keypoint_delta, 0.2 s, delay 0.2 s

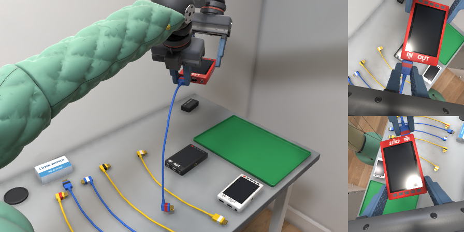R 84 379 896, -16 87 -46, -95 -1 32, 72. L 24 381 784, 12 92 37, 95 1 -32, 19. Camera 694, 1 53 85, 100 -1 0

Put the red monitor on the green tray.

R497502496492497499510497491 L501498496480502502516502490
